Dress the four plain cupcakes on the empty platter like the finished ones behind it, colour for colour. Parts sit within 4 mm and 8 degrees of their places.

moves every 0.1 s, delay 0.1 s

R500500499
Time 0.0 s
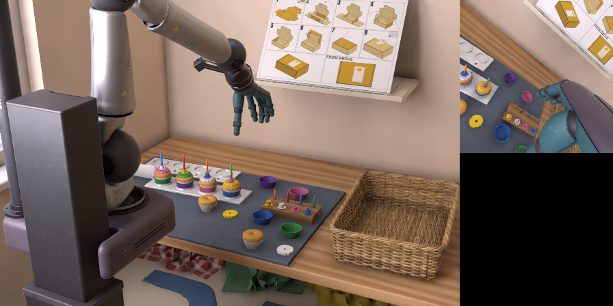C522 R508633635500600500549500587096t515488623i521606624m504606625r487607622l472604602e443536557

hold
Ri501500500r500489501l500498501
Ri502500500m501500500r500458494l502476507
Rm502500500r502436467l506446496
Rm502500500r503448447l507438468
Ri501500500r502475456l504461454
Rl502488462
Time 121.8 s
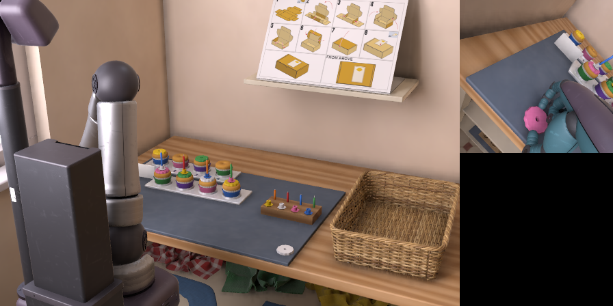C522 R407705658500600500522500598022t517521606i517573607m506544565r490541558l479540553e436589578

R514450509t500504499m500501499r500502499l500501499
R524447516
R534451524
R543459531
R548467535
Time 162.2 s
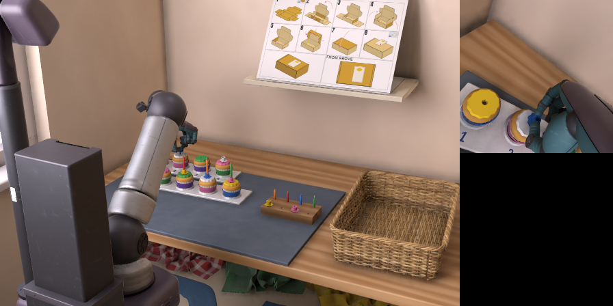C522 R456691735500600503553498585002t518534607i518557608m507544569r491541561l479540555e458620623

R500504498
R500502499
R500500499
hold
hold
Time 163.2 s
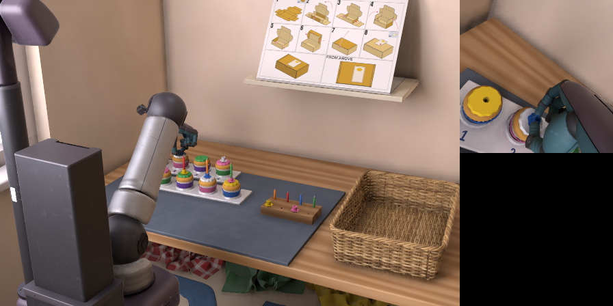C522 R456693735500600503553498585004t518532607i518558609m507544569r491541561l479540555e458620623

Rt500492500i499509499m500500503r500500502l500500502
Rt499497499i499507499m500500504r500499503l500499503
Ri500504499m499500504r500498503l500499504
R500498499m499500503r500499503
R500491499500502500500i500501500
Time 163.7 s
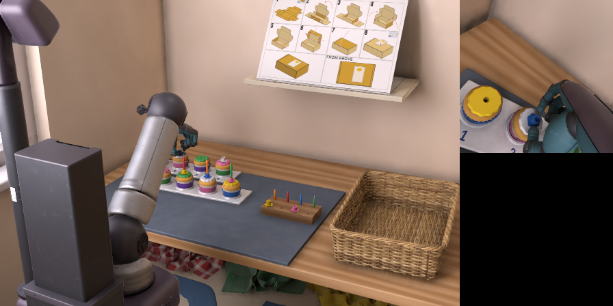C522 R456693735500600503553498585013t517527607i518567607m506544573r491540564l479539559e458620623

R501481498500503500500m500500501e500498499
R506467492500505500500r499500501e501491492
R514457483500506500500e504483484
R525456471500507500500
R533462460499507500500
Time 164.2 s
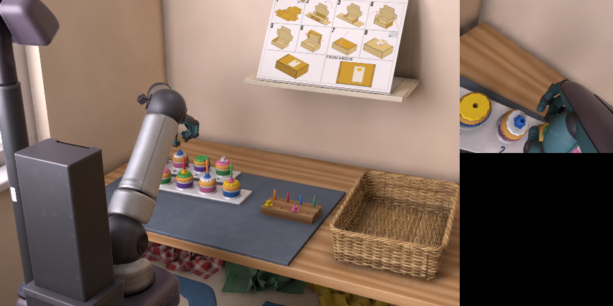C522 R460680731500600503558498581014t517527606i517567608m506544574r490540566l479539559e459615618

R540472452499508500500
R543481448499509500500
R545488446499509500500
R545493446499509500500e508476456
R546497445499510500500
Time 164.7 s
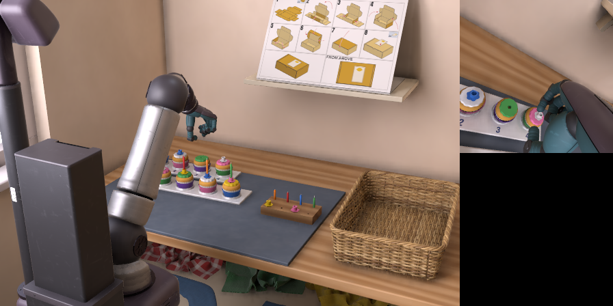C522 R475672712500600502567498574014t517527606i517567608m506544574r490540566l479539559e461604603

R546500445500510500500
R546503445500510501500
R546505446499510501500
R545507446499510500500
R545509446499510500500
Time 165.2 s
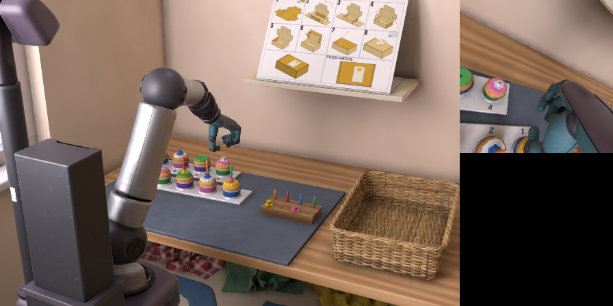C522 R494673688500600501577499564014t517527606i517567608m506544574r490540566l479539559e461595585

R545513446499509500500e496492473
R544516447499509500500e498494477
R544520448500509500500e500496481
R542523450500508500500
R539529453500508500500
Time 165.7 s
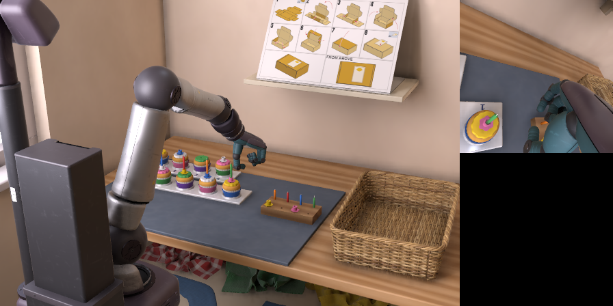C522 R514681664500600501586500552014t517527606i517567608m506544574r490540566l479539559e459591573

R534532458499507500500
R526529468499506500500
R518523477500505500500
R509514488500504500500
hold
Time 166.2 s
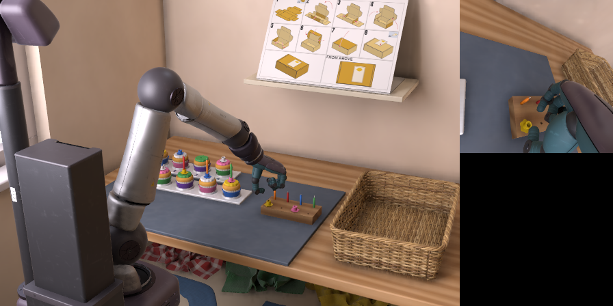C522 R524692651500600500590500544014t517527606i517567608m506544574r490540566l479539559e461592573

hold
hold
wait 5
R499504500
R499509500
R499513500
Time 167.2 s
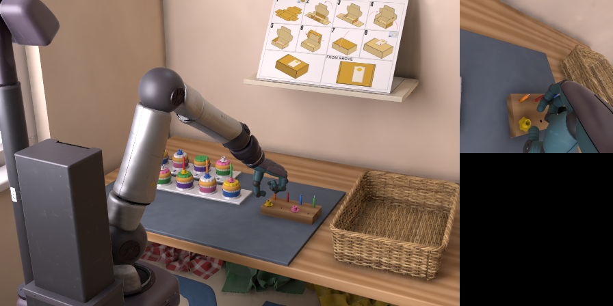C522 R524693651500600500590500543014t517527606i517567608m506544574r490540566l479539559e462592574

R499515499
R499514498
R499512498t500505500i500495500
R500508499
hold
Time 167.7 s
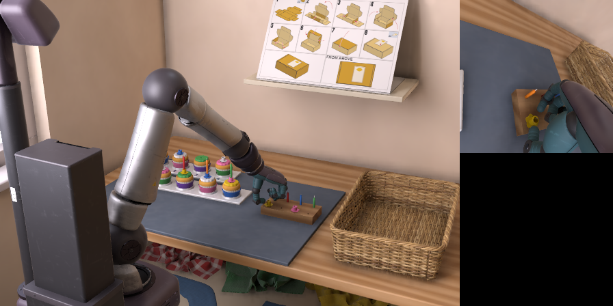C522 R524699651500600500590500543010t517529606i517565608m506544574r490540566l479539559e463593576

R500502500i501495500
Ri501495500
Rt501501500i501495500
R500500499t500503500i500495500
Ri500495500
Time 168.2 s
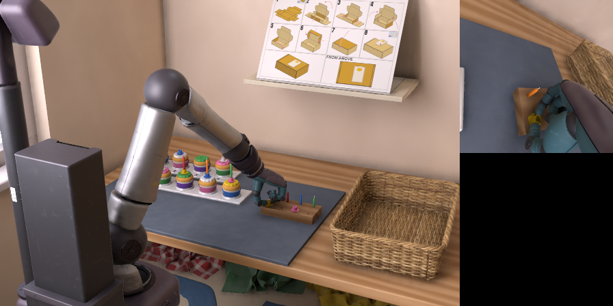C522 R524700651500600500590500543004t518532607i519558608m506544574r490540566l479539559e463594577

Rt500500499i500499499
Rt500501498i500498498m500500498r500501498l500500499
Rm500500497l500500497
Rt500503499i500497499m500500497r500500497
Rm500500497r500500497
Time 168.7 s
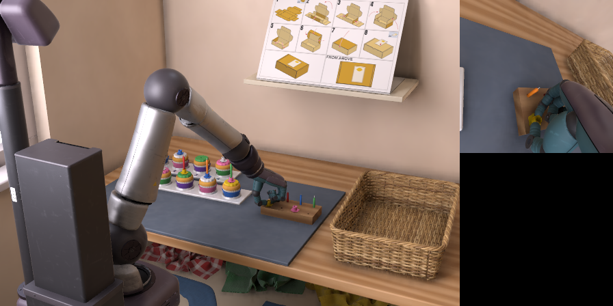C522 R524700651500600500590500543002t517533606i518557607m506544572r490541564l478539558e464594577

Rm500500497l501501498
Rr500501498
hold
hold
R500492499
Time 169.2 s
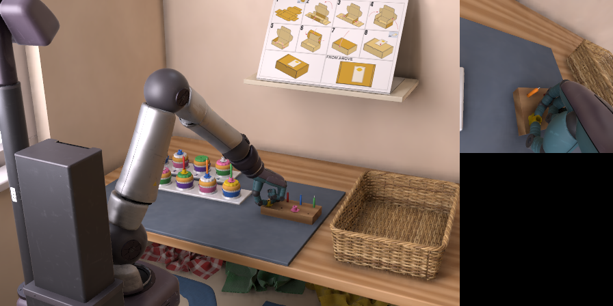C522 R524700651500600500590500543001t517534606i518557608m506544568r490541561l479540555e463594577

R500484499
R499474500500498500500
R498468501500496500500
R492461510500495500500
R486457519500494500500
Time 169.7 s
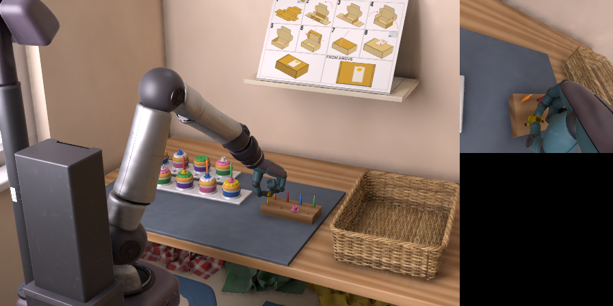C522 R524692651500600500589500546001t517534606i518557608m506544568r490541561l479540555e461592573

R476460534501493500500e496498497
R468468544501492500500e501502506
R463478551501491500500e506505515
R461486554500491500500e508507522
R460492555500491500500e510509527
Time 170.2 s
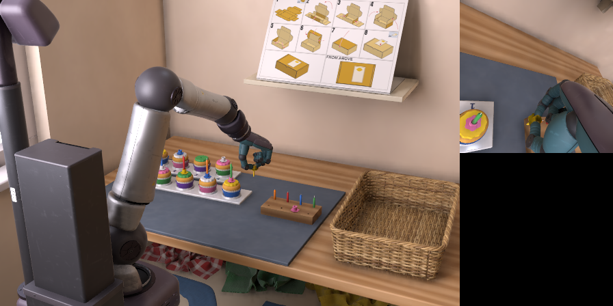C522 R511677670500600501583500556001t517534606i518557608m506544568r490541561l479540555e460592575

R459495556501491500500e511511531
R459498556501491500500
R459500556501490500500
R459503556501490500500
R460505555501491499500
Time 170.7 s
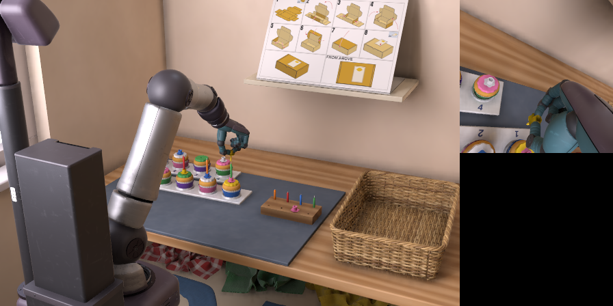C522 R495677695500600501574499567001t517534606i518557608m506544568r490541561l479540555e465598590

R460507555501491500500
R460508555501492500500e501527545
R461510553501492500500
R464512549501493500500
R472511538501494500500
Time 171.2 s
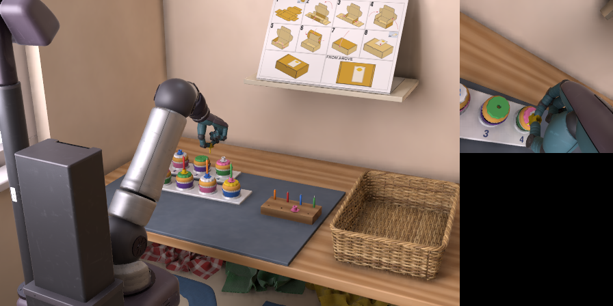C522 R479681719500600501565499576001t517534606i518557608m506544568r490541561l479540555e465609609

R480509527501495500500
R490505514
R496502505501498500500
hold
hold
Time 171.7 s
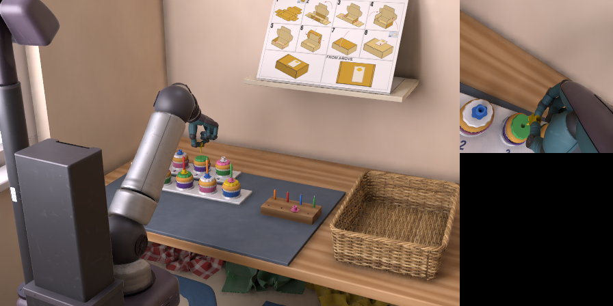C522 R474683726500600502562498579001t517534606i518557608m506544568r490541561l479540555e464614615

R501499499
hold
R501501499
R501505500
R501508500
R501509499
R501509499
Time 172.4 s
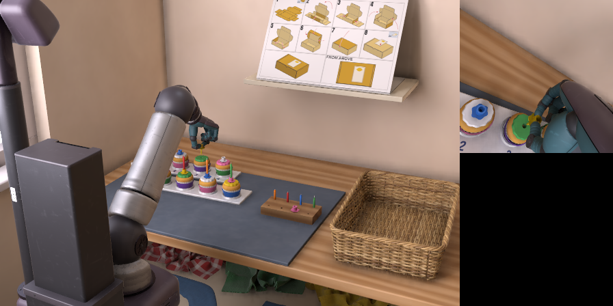C522 R474686727500600502562498579001t517534606i518557608m506544568r490541561l479540555e464614615

R500509498
R500510499
R500510499
R500510499
R500510498
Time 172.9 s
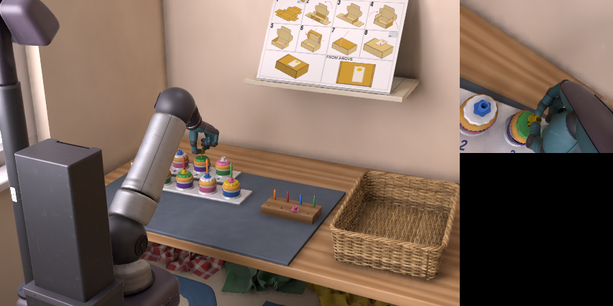C522 R474690727500600502562498579001t517534606i518557608m506544568r490541561l479540555e464615616

R500508498
R501506498
hold
R500501499
hold
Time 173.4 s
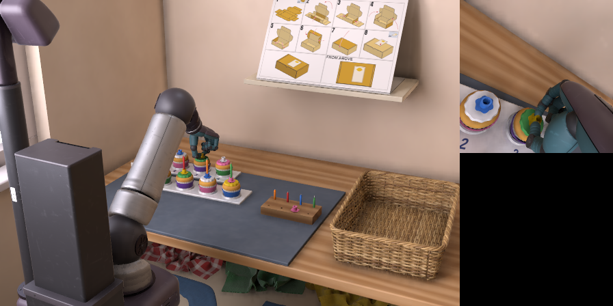C522 R474693727500600502562498579001t517534606i518557608m506544568r490541561l479540555e464616617

hold
Rt500501500i500498499
Rt500501500i500499500
Rt500498500i500502500
Rt500495500i499505500
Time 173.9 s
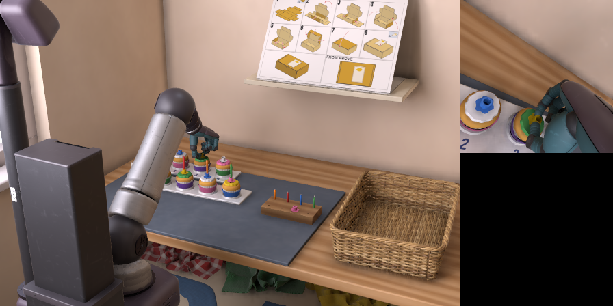C522 R474693727500600502562498579002t517533606i518558608m506544568r490541561l479540555e464616617

Rt500492501i499509500m500500502r500500501l500500501
Rt500494501i499508500r500500502l500500502
Rt500498500m500500502
Rt500501499i500501499m500500504r500500502l500500502
R501495499t500501499i500501499r500500502l500500502
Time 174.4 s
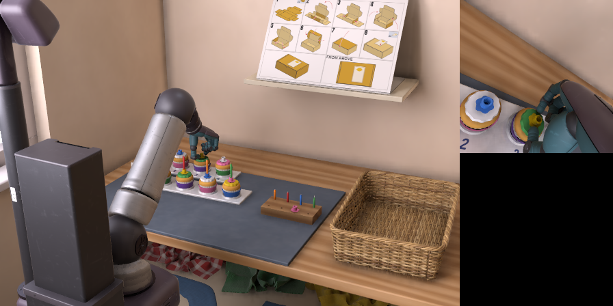C522 R474693727500600502562498579013t517527607i517567608m506544571r490541563l478540557e464616617

R501487499500502500500m500500503r500500502
R504475495500503500500r500500502e501495494
R508461489500504500500l500499501e502488487
R518456478500505500500r500499501e505481477
R528460466500506500500l501499501e507476468
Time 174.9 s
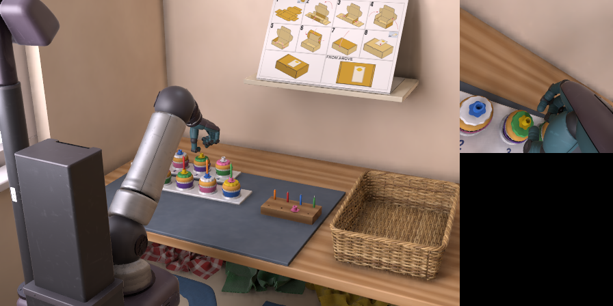C522 R475684725500600502564498577013t517527606i517568607m506544574r490541566l478540559e464614615

R536471456500506500500
R542481450499506500500
R544489447499506500500
R544496446499507500500
R544500446500507500500
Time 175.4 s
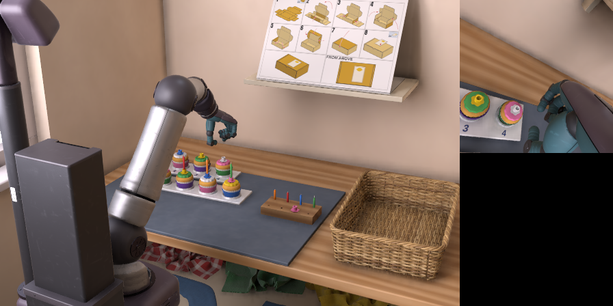C522 R492674703501600502572498570013t517527606i517568607m506544574r490540566l479539560e466601595

R545503446500507500500e502485463
R545506446499507500500e502488466
R545508446499508500500e501490469
R544510447499508501500
R543511447500508501500
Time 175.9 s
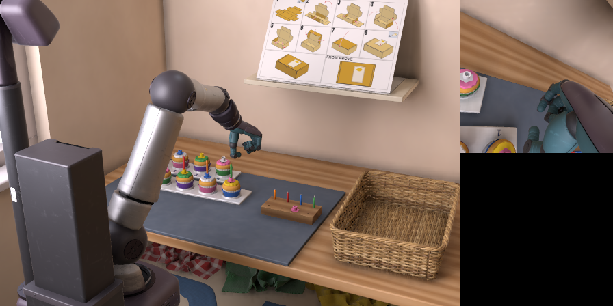C522 R511677681500600501579499561013t517527606i517568607m506544574r490540566l479539560e466595581

R543513447500507500500
R543515447499507500500
R543517448499506500500
R543518449499506500500
R542520450500506500500
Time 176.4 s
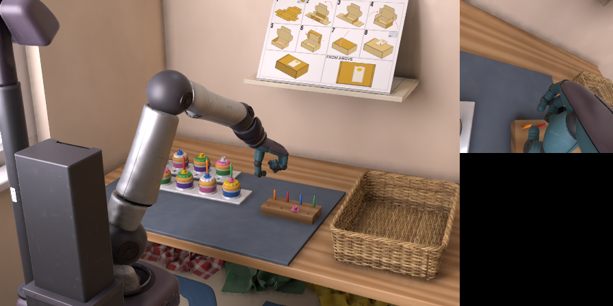C522 R529684658500600500585500553013t517527606i517568607m506544574r490540566l479539560e466594572

R539522452500506500500e511502487
R533521459500505500500
R524518469500504500500
R515512481500503500500
R507506490
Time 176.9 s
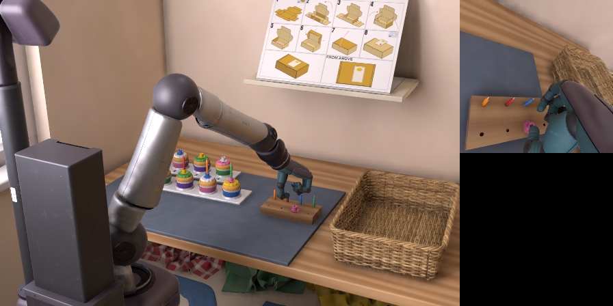C522 R541691643500600501588500548013t517527606i517568607m506544574r490540566l479539560e469594568

hold
hold
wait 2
R500504500
R499508500
R499513499
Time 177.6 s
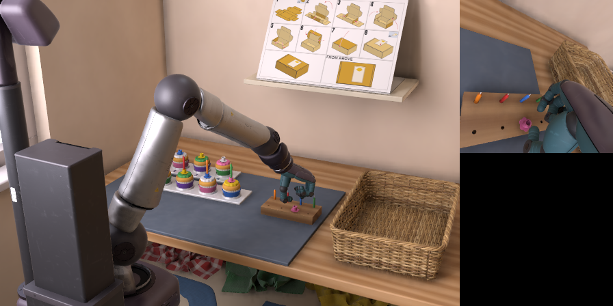C522 R542693641500600500588500547013t517527606i517568607m506544574r490540566l479539560e470595569

R499515499
R500514499
R500511499t500505500i500496500
R499508499
Ri500496500
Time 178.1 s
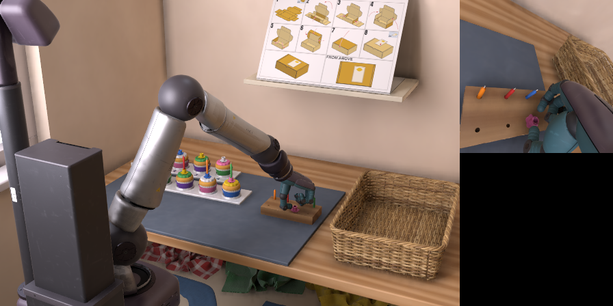C522 R542699641500600500588500547010t517529606i517566607m506544574r490540566l479539560e472596571

R499502500i500496500
Ri500496500
Rt500501500i500495500
Rt500502500i500495500
Rt500503500i500495500
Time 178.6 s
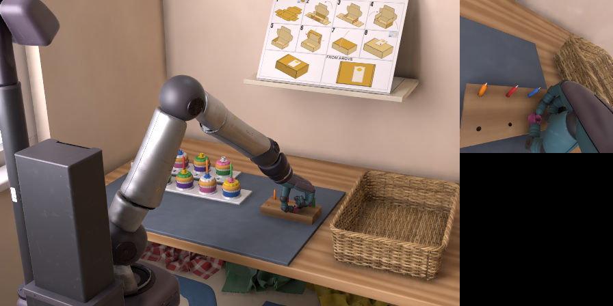C522 R542700641500600500588500547004t517533606i518560608m506544574r490540566l479539560e472596572

Rt500503500i500495500
Rt500500499i500499499
Rt501501498i501499498m500500498r500501498l500500498
Ri501497498m500500497r500500497l500500497
Rt501503499m500500497
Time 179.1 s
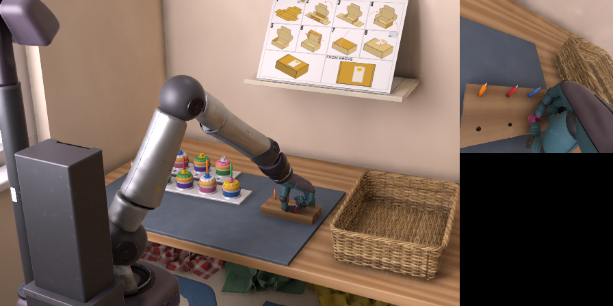C522 R542700641500600500588500547002t517534606i519558607m506544573r490540565l479539559e472596572

Rt500502500m500500497r500500497l500501498
Rm500500497l500501498
Rr500501498
hold
R500496499
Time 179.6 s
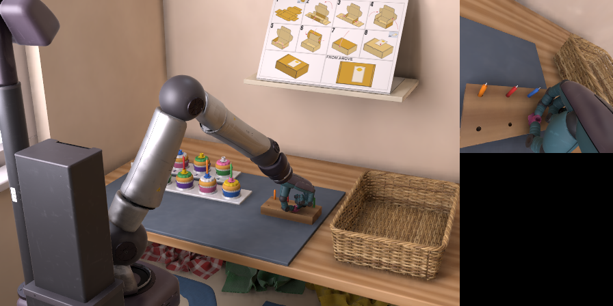C522 R542700641500600500588500547002t518534606i519557608m506544569r490541561l478540555e472596572

R500489499
R500480499
R499473500500498500500
R494467504500497500500
R486460512500495500500
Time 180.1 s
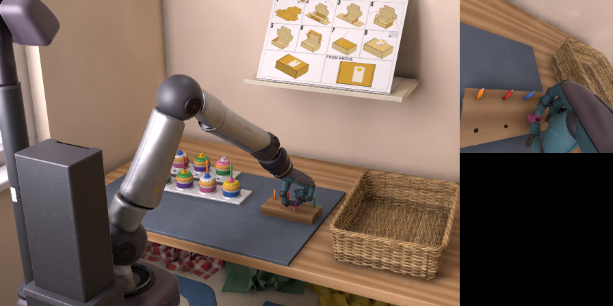C522 R542694642500600500588500548002t518534606i519557608m506544568r490541561l478540555e470594568

R475459521500495500500
R466463531500494500500e485494497
R458471538500493500500e488496503
R453479542500493500500e491498507
R451484544501493500500
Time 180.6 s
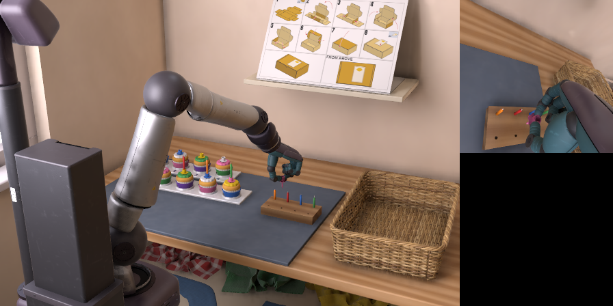C522 R530679653500600500584500555002t518534606i519557608m506544568r490541561l478540555e463592568

R450489545501492500500
R450492545501492500500
R450494545500491500500
R450496545500491500500
R450497545501491500500
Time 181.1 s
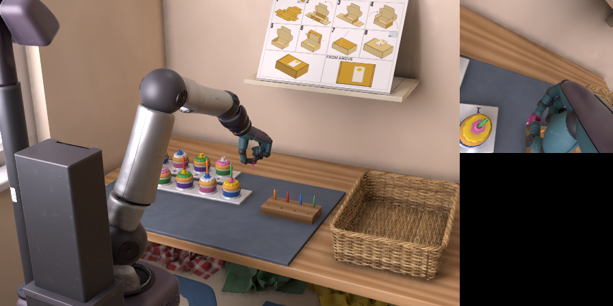C522 R510675673500600501577500564002t518534606i519557608m506544568r490541561l478540555e462593575

R450499545501491500500e505508526
R450499545501491500500e506510529
R450500545501491500500e505512532
R449501545501491500500e503513534
R449502545501491500500
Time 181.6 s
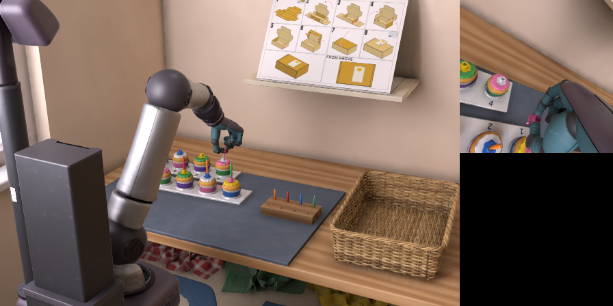C522 R489675694500600501567499574002t518534606i519557608m506544568r490541561l478540555e464597587

R450503545501492500500
R451503545501492500500
R450504545501492500500
R450505545501492500500
R450506545501492500500e490527543
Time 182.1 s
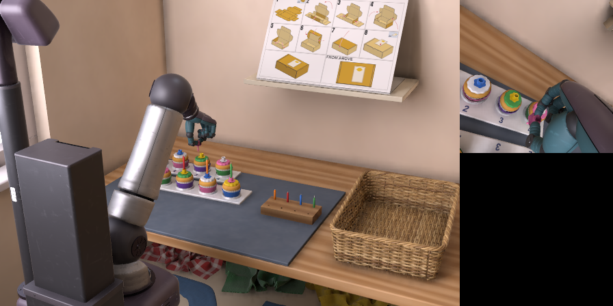C522 R470676712500600502559499581002t518534606i519557608m506544568r490541561l478540555e463603601

R451507544501492500500
R451508544501493500500
R452509543501493500500
R454511541500494500500
R461511535501495500500
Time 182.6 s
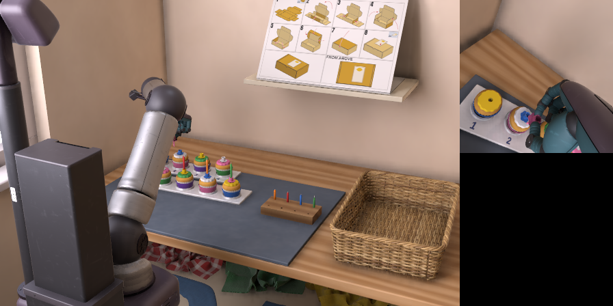C522 R448680734500600502549498587002t518534606i519557608m506544568r490541561l478540555e455618623

R471510526501495500500
R482506516501496500500
R491503507
hold
hold
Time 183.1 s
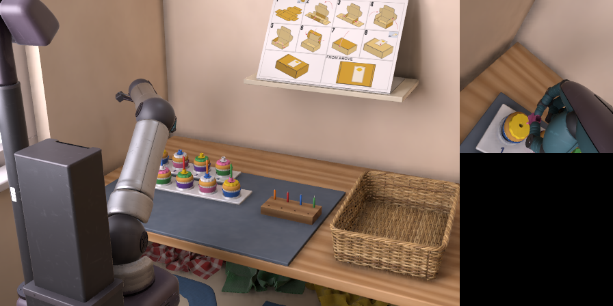C522 R438683744500600502544498590002t518534606i519557608m506544568r490541561l478540555e450626630

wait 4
R501498498
hold
hold
R501503499
R501506499
R501509499
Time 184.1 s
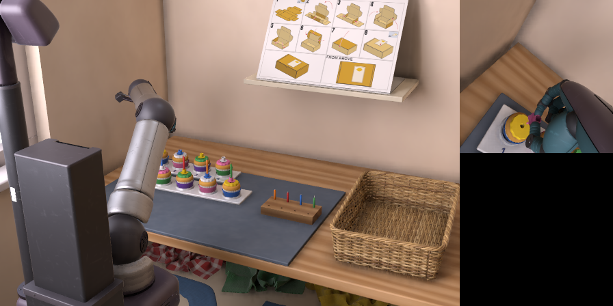C522 R438684744500600502543498590002t518534606i519557608m506544568r490541561l478540555e450626630

R501509499
R501509499
R501509499e503506503
R501510499e503506504
R500511499
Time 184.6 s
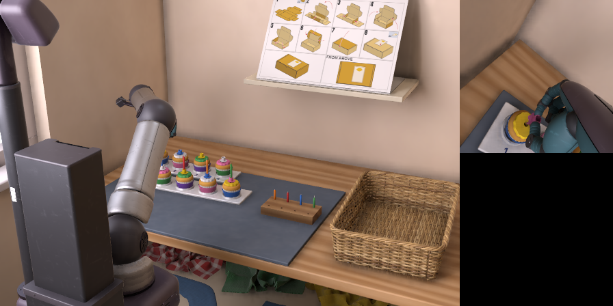C522 R438689744500600503543498590002t518534606i519557608m506544568r490541561l478540555e451627630

R500510499
R500509499
R501506499
R501504498
hold
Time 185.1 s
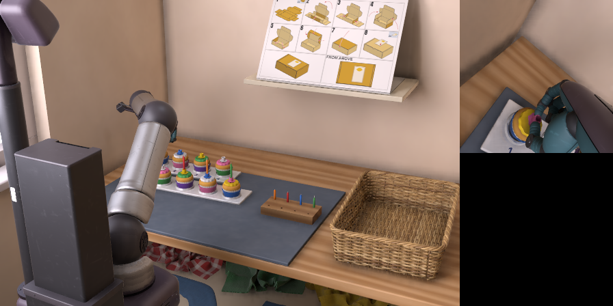C522 R438693744500600502543498590002t518534606i519557608m506544568r490541561l478540555e451628631

hold
hold
R500499499i500498499
Rt500501500i500499500
Rt500499500i500501500
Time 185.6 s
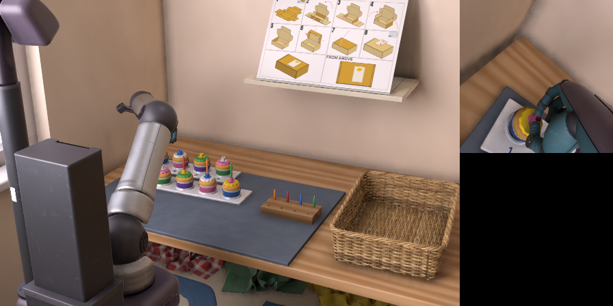C522 R438693744500600503543498590002t518534606i519557608m506544568r490541561l478540555e451628631

Rt500496500i500503500
Rt500494500i500505500
Rt500493501i499508499m500500503r500500502l500500502
Rt500497500i499506500m500500504r500499503l500499503
Rm500500504l501499503
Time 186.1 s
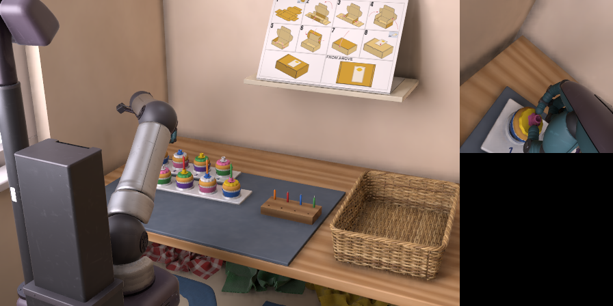C522 R438693744500600502543498590013t518527607i518565607m506544571r490541563l478540557e451628631

R501497499m500500503r500500502l501499502
R501490499t500501500r500500502
R502481497l500500501
R511470490m500500501
R522462481i500499500
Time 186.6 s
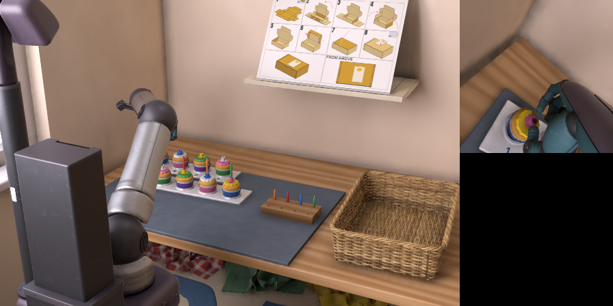C522 R438689743500600502543498590012t518528607i518566608m506543574r490540566l479539559e451627631

R537464471t500503499i500497499m500500499r500500499l500500499
R546471463t500501500i500499500m499500500r500500501l500500501e531469464
R552481458499500500500t500503499i500498499m500500499r500500499l500500499e534470460
R555487456t500499500i500500501m500500501r500500501l500500501e532473458
R556492456t500501499i500498499m500500499r500500499l500500499e529475458
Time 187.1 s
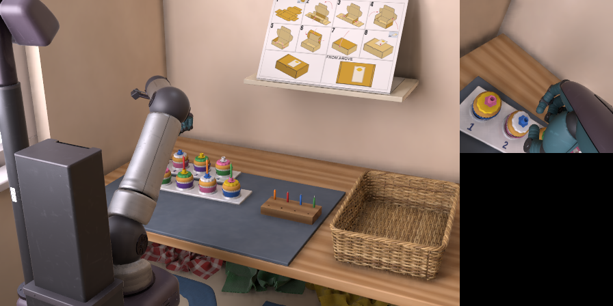C522 R457677728500600502543498590009t518530606i518564607m506543573r490540565l478539559e463612614

R556495455t500500501i500500501m500500501r500500501l500500501e526479457
R556497455e524481458
R556498455e522484458
R556499455e520487460
R556501455499500500500e519490461
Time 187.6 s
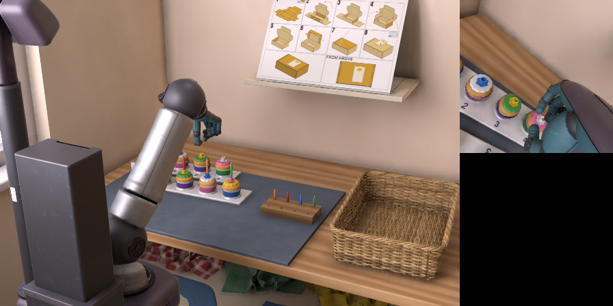C522 R480676709500600502543498590009t518530607i518564608m506543574r490540566l478539560e473604595

R556502455i500500499
R556503455
R557504455
R556504456
R556506456e520503466
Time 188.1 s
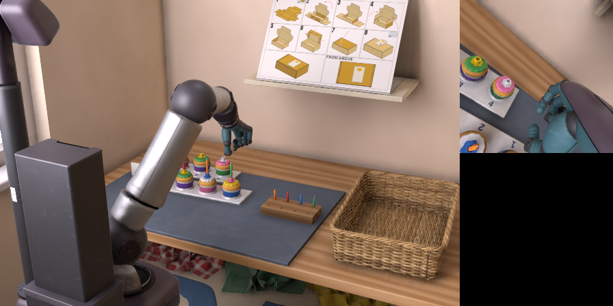C522 R504677690500600501543499590009t518530607i518564607m506543574r490540566l478539560e479601579

R555507456e522506467
R556508456e523509467
R556508456499500500500e522510468
R555509456e522513469
R555511456e523515470
